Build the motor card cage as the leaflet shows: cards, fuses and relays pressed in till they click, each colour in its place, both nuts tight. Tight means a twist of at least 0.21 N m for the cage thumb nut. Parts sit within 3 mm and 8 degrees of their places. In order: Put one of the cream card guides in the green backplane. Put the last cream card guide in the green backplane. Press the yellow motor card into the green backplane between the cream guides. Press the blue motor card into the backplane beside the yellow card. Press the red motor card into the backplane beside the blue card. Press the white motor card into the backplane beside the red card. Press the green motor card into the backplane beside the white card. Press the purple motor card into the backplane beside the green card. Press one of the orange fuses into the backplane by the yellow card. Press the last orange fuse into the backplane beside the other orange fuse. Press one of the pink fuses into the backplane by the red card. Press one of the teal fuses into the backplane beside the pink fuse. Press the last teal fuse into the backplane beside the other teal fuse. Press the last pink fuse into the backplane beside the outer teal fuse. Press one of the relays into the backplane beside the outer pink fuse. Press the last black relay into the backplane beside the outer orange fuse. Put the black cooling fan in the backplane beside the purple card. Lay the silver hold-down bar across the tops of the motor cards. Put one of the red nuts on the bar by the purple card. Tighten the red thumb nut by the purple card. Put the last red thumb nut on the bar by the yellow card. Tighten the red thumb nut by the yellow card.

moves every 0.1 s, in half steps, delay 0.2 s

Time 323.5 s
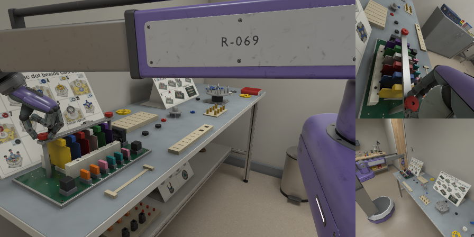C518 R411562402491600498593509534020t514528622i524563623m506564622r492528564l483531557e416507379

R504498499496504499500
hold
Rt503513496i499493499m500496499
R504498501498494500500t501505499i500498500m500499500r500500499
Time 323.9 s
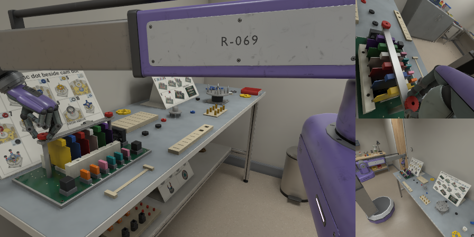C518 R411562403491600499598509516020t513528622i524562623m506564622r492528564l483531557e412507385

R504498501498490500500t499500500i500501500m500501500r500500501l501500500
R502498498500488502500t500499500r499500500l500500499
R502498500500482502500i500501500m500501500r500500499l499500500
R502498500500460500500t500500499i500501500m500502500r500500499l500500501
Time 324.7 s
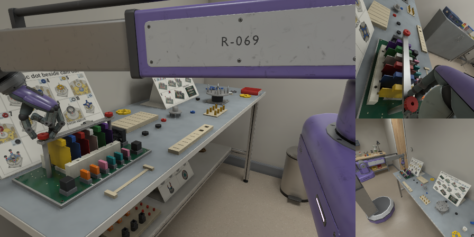C518 R411561403493600494578509561029t513524622i524567623m506569622r492528565l483531557e419507377

R500496500502388502500i500502500r500501506l500501509
R500498500502386502500t501501500l500501505
R500498500502386502500r499501503
R500498500500386502500m500501500r499501503l500501502
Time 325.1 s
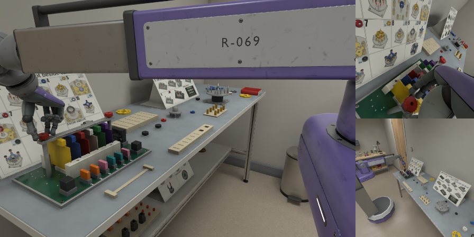C518 R411561403499600491516509598034t514523622i524572623m506571622r492529573l482531566e432506371

R502496500500386502500
R500496498499388504500r500501502l500501502
R500496498499388504500l500500502
R502496500499388504500r500501501
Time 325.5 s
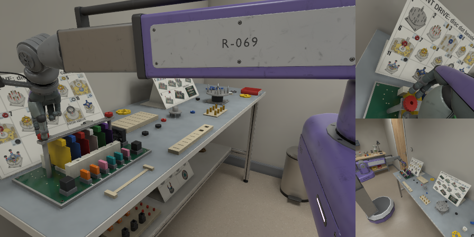C518 R411561402507599493437510577034t515523622i524572623m506572623r491530577l482532568e449506375

R502496500499388504500
R500498500498386502500l500500502
R500498500498386502500
R502496500498386502500
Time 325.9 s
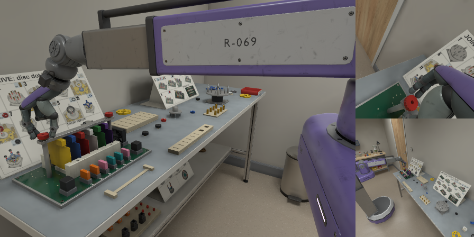C518 R411561402510600501401510504034t515523622i524572623m506572623r491531578l482532569e456506389

R502496498498386502500
R502496500496386499500
R502496500496388499500
R502498500498388500500
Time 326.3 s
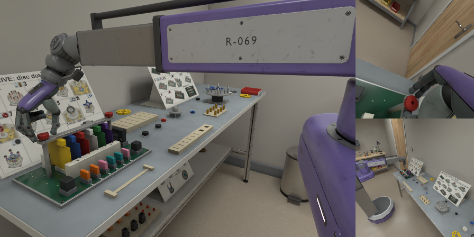C518 R411561402506600508432510428034t515523622i524572623m506572623r491532578l482532570e447506405

R504500499498386500500
R504500501498386498500
R502500500500396498500
R500498500500434498500
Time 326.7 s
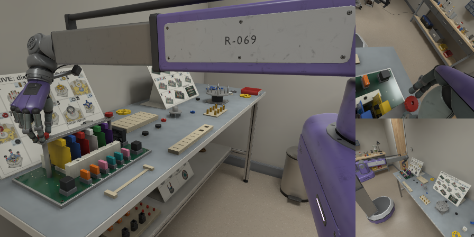C518 R411561402497600509520509402034t515523622i524572623m506572623r491532578l482532570e425507411

hold
hold
hold
R502500500500504500500t500503500i500494499m500497500
